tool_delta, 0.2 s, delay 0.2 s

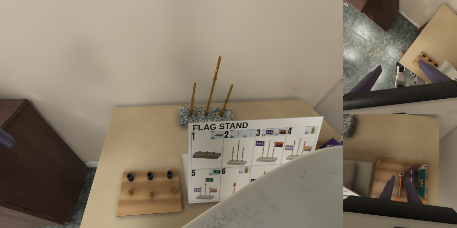R 619 479 288, -1 94 34, 100 0 2, 34. L -351 232 106, 0 100 1, 66 -1 75, 128. Base. Head -28 46. Camera 602, 0 72 69, 100 0 0

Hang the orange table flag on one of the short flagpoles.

R493505503499500501500 L500500500 B500500500 E500500
